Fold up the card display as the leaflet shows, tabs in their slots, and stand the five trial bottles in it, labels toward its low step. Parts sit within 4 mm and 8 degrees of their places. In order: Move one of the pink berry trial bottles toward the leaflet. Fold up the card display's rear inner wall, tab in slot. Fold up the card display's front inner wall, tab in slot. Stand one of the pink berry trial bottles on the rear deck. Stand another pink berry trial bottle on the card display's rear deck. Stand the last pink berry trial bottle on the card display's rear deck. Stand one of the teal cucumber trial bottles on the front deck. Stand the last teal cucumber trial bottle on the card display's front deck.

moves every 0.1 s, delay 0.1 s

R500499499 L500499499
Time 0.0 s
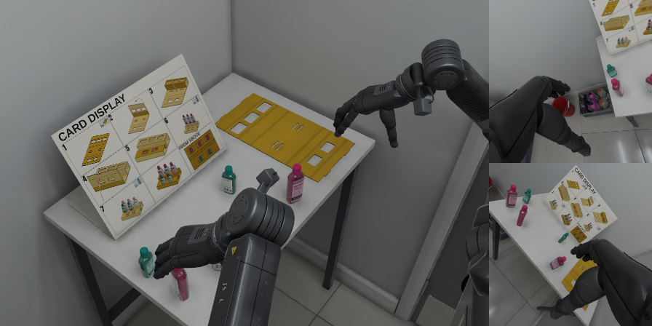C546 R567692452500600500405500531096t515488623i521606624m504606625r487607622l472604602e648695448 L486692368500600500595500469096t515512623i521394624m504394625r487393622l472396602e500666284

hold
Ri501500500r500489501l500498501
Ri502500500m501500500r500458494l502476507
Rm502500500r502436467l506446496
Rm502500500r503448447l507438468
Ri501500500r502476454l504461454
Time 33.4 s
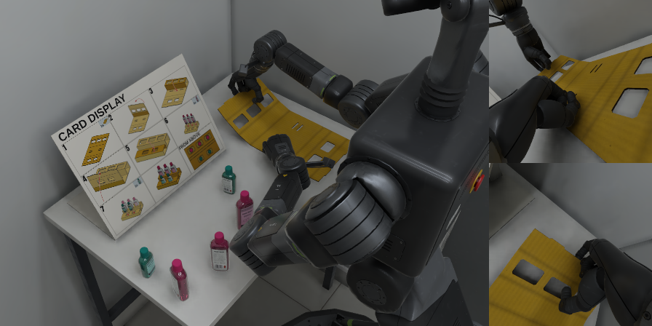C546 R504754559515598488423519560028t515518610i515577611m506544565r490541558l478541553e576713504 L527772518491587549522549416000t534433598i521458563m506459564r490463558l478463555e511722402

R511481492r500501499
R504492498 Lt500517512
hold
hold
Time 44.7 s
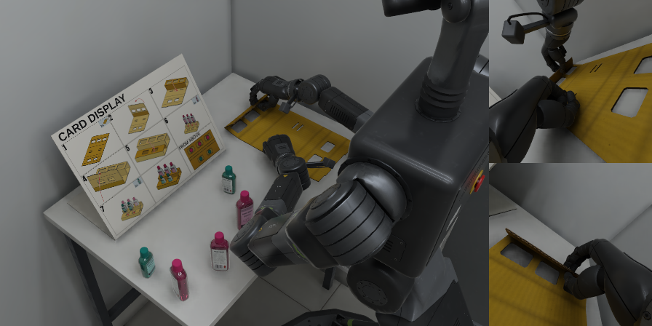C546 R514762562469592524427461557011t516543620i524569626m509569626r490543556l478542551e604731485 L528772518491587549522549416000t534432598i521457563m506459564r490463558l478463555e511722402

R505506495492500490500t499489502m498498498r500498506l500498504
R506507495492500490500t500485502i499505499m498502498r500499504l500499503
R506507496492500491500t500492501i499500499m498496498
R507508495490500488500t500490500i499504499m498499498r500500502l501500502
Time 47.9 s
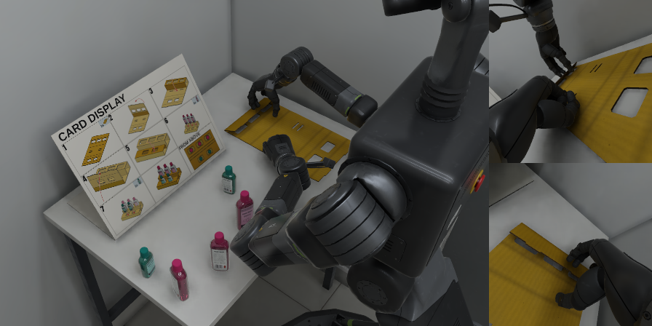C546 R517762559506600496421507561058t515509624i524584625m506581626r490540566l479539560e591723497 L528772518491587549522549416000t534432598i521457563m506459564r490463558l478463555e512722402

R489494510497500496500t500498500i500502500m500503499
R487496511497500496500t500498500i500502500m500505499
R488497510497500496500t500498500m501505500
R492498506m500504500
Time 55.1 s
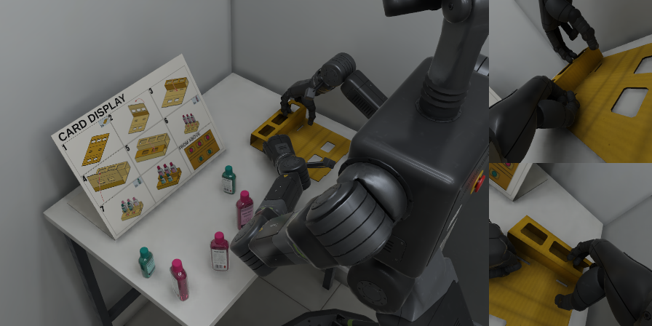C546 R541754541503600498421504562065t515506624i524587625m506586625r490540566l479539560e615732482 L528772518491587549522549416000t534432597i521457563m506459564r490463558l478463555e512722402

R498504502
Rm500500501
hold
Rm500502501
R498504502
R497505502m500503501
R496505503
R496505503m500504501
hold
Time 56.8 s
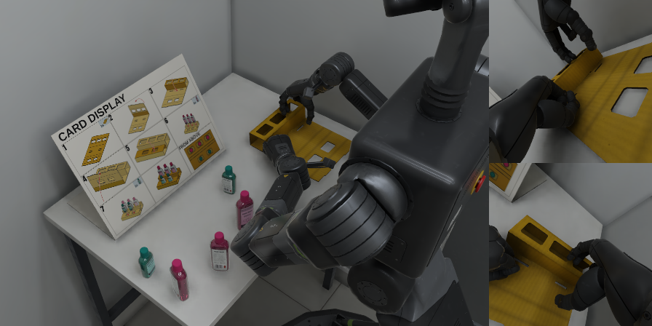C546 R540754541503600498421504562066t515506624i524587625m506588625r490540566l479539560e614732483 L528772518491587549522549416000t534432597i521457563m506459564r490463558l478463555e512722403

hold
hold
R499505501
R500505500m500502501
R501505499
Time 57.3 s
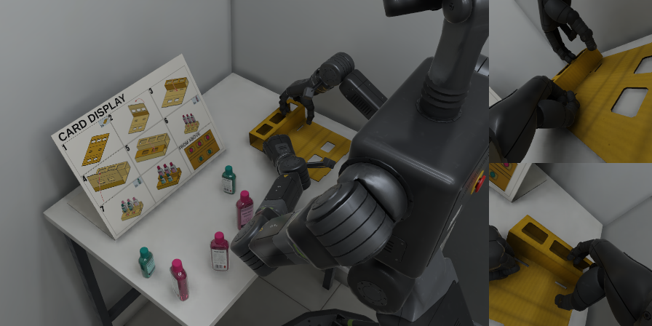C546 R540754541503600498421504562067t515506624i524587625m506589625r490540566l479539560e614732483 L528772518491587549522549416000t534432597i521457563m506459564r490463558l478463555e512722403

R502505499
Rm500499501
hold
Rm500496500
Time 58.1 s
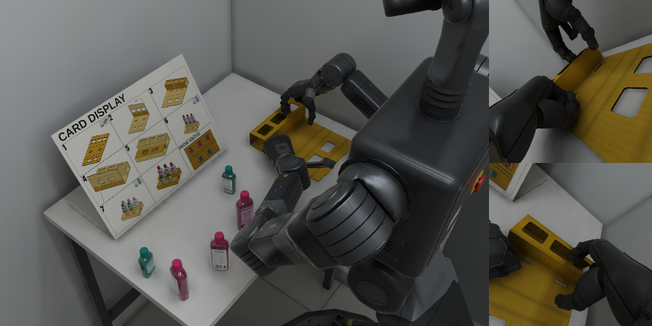C546 R541754541503600498421503562067t515506624i524587625m506590625r490540566l479539560e615732482 L528772518491587549522549416000t534432597i521457563m506459564r490463558l478463555e512722403

Rm500495500
hold
hold
hold
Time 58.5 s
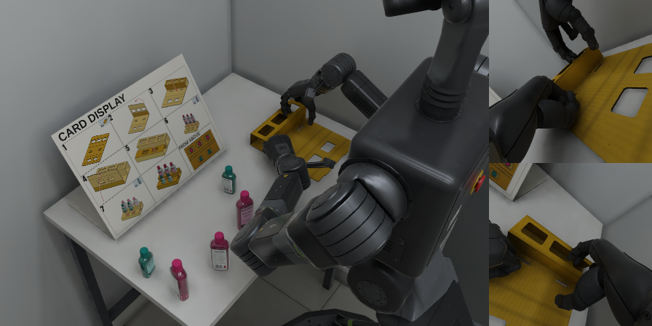C546 R541754541503600498421504562066t515506624i524587625m507587625r490540566l479539560e615732482 L528772518491587549522549416000t534432597i521457563m506459564r490463558l478463555e512722403

Rm500497501
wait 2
R499504501
R498503501
R497503502m499498501
Lt500515511
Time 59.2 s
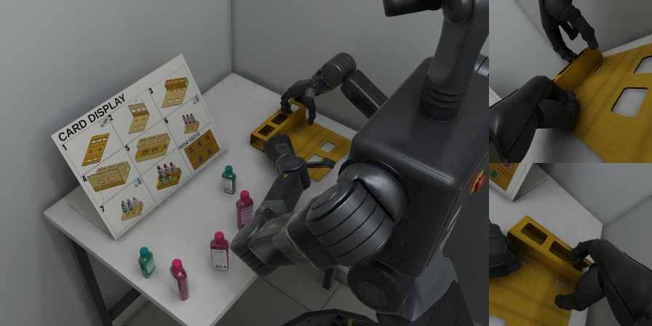C546 R541754541503600498421504562066t515506624i524587625m506587625r490540566l479539560e615732482 L528772518491587549522549416000t534432597i521457563m506459564r490463558l478463555e512722403

R498503502
Rm500500501
Rm500501500
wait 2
R498502502m500502500 Lt499515511
R498501502
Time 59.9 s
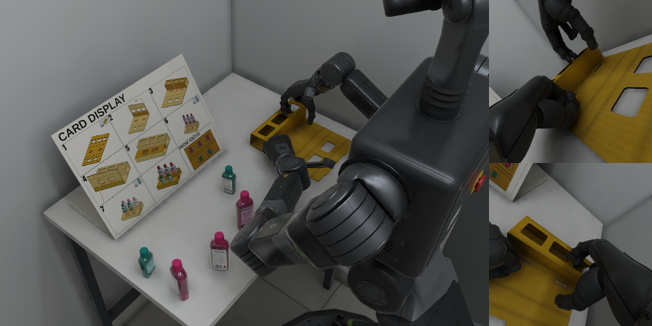C546 R541754541504600498421504562065t515506624i524587625m506586625r490540566l479539560e615732483 L528772518491587549522549416000t534432597i521457563m506459564r490463558l478463555e511722403

R497500502
hold
hold
R498502502m501500500
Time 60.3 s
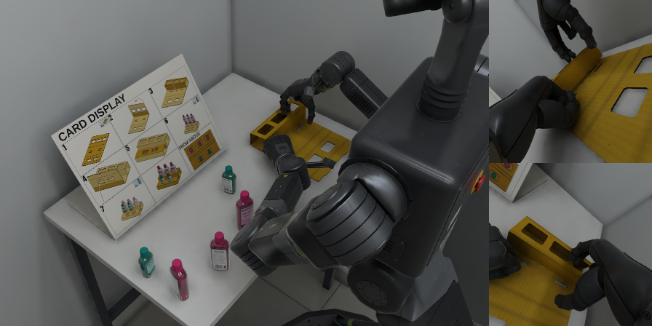C546 R541753541504600498421504562066t515506624i524587625m506588625r490540566l479539560e614732483 L528772518491587549522549416000t534432597i521457563m506459564r490463558l478463555e511722403

hold
hold
hold
R498504502m500500501
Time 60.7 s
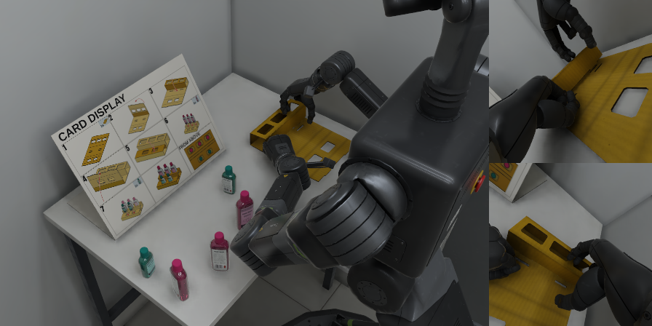C546 R541753541504600498421504562066t515506624i524587625m507588625r490540566l479539560e614732483 L528772518491587549522549416000t534432597i521457563m506459564r490463558l478463555e511722402

R498505502
R498506501m500500501
R498506501
R498506501
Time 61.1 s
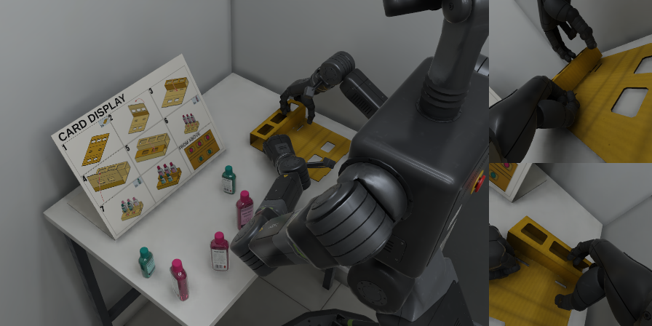C546 R541754541503600498421504562066t515506624i524587625m506587625r490540566l479539560e615732483 L528772518491587549522549416000t534432597i521457563m506459564r490463558l478463555e512722403

R498506502
R498507502
hold
R498506501
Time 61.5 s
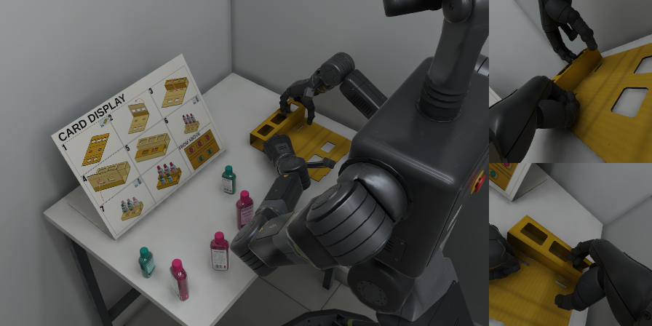C546 R541754541503600498421504562065t515506624i524587625m507586625r490540566l479539560e615732483 L528772518491587549522549416000t534432597i521457563m506459564r490463558l478463555e512722403

R498507501m500502501
hold
Rm500503501
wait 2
R499498502m499504501
R499489502
R498475503
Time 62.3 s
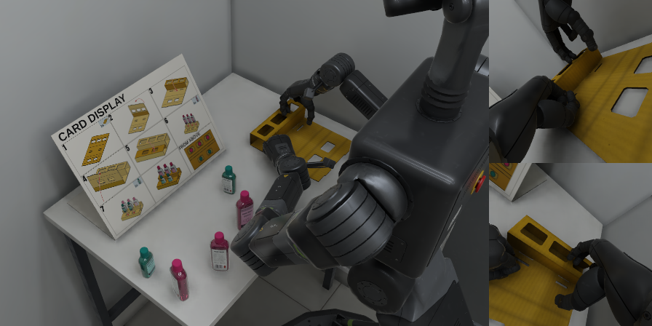C546 R541754541503600498421504562066t515506624i524587625m506587625r490540566l479539560e615732483 L528772518491587549522549416000t534432597i521457563m506459564r490463558l478463555e512722403

R498467502m500499500
R498475502
Rm501498499
R499499501
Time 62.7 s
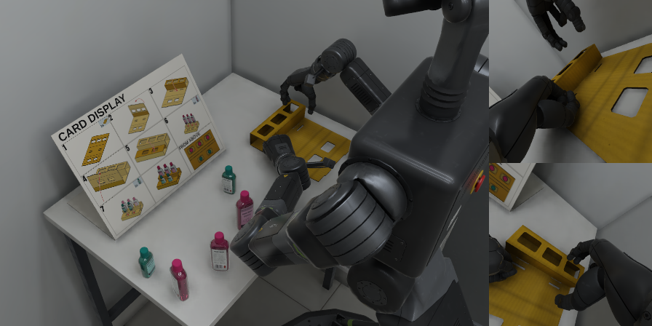C546 R540744541504600497421505562067t515506624i524587625m506589626r490540566l479539560e612730487 L528772518491587549522549416000t534432597i521457563m506459564r490463558l478463555e511722402

hold
hold
Rt500499500i499501500m500499500
Rt500495501i498506501m499488498
Rt500489500i495511500m498467481
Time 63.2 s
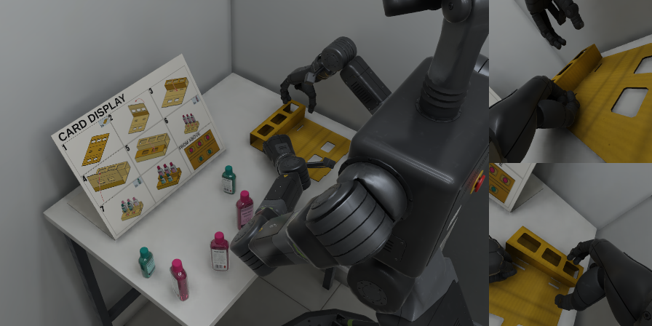C546 R541743541504600497421505562066t515506624i523588625m507587625r490540566l479539560e612730488 L528772518491587549522549416000t534432597i521457563m506459564r490463558l478463555e511722402

Rt500485499i494512500m499461463
Rt500486498i493512498m501470458
hold
hold
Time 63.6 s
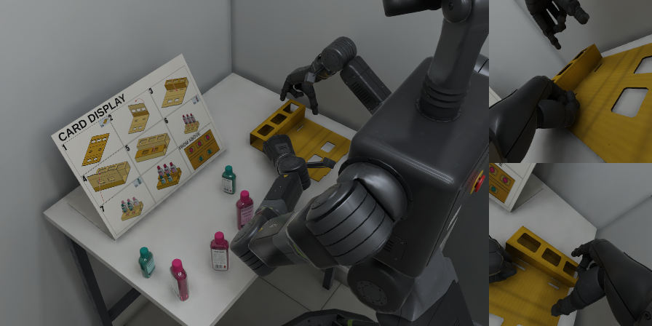C546 R541743541504600497421505562068t515491624i517602625m505547591r490540566l479539560e612730488 L528772518491587549522549416000t534432597i521457563m506459564r490463558l478463555e511722402

Rm500499494
Rm500500495
Rt500505502i500495502 L497513499
Rt500511502i500489502 L496507502
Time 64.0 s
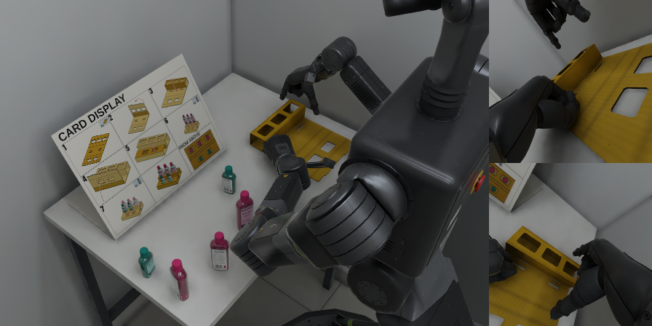C546 R541743541504600497421505562072t515487623i515605624m506543575r490540566l479539560e612730488 L528772518491587549522549416000t534432597i521457563m506459564r490463558l478463555e511722402

Rt500511501i500488501 L495503504
Rt500511500i500488497 L495500504
Rt500509496i500490492 L495498503t499511508
Rt500511490i500488484 L496494502t499506505
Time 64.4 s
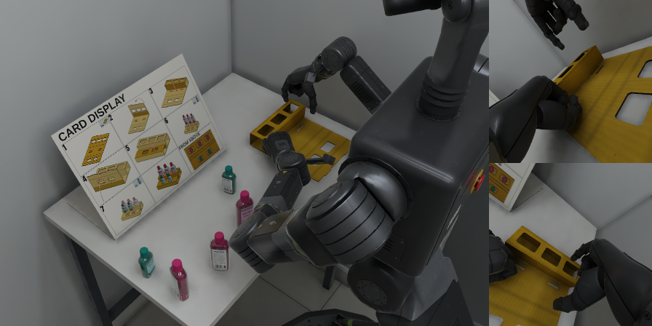C546 R541744542504600497421505562050t515501624i515589624m506543575r490540566l479539560e612730488 L527771519491587548522548415000t534440604i521458563m506459564r490463558l478463555e511721404

R499494495500498500500t501513483i501491485 L495486497t499503503
R499484486500495500500t501513494i500497501m500500499r500500499l500500499 L493475490t500500501e480494493
R498480476501492501500t499500497i500501498m500500499 L488466483t501494497e471491487
R495483467501489501500t499500496i500500498m500501500 L481464477500500501500t501492495e466489482
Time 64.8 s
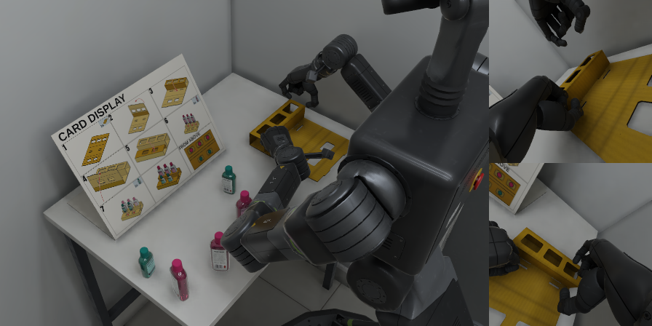C546 R540740539504600497419505558030t516517613i515580614m506543574r490540566l479539560e612730488 L525764518489587547522549415000t534444607i521458563m506459564r490463558l478463555e507720402

R490490462501487501500t499505496i501492494m500500499r500500499l500500499 L473465474t501492495e465488478
R484495462501487501500t500498498i500500498m500500501r500500501l500500501 L466469473500499501500e464485476
R479500465500489501500t500500501i500499499r500500501 L461474476t500497498
R476503468500491501500t501498497i500503498m500500501l500500501 L457480478
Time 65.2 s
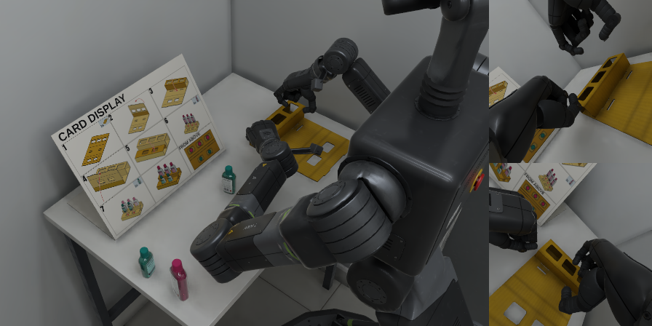C546 R537737526503600500411503545027t515518610i516575609m506544574r490540565l479539559e613731486 L516752509488587547522549416000t535436603i521458563m506459564r490463558l478463555e493715394

R473505472500492501500 L453485481
R472507474500493501500i500501499 L450490484499499501500
R474508478500494501500e484504491 L453494488e478481484
R477509483500495501500 L458498492e482483488
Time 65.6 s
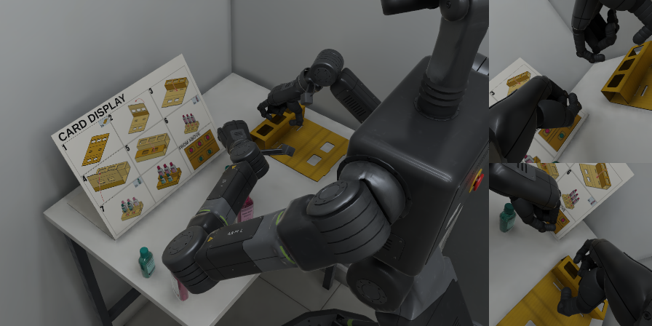C546 R525739514502600500406502534030t516516607i516578607m506544575r490540566l479539560e608732483 L495745500487588546522548415000t535435602i521458563m506459564r490463558l478463555e482708384

R484506489 L470499495
R493503495500499500500 L486499498
R499500498
hold
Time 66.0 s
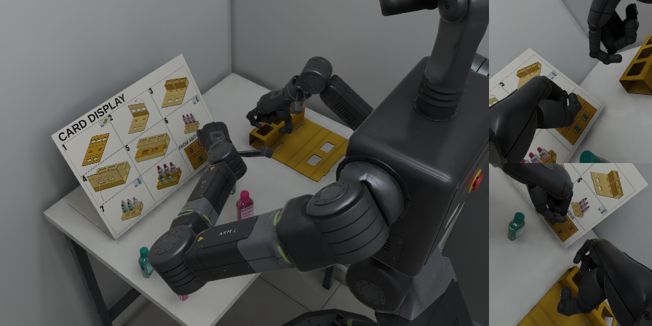C546 R519742510501600500405501530030t516516607i516578607m506544575r490540566l479539560e604733480 L485745499487588546523548415000t535435602i521458563m506459564r490463558l478463555e476703380

hold
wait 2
R501498498 L501500499
hold
R501498498 L501500499
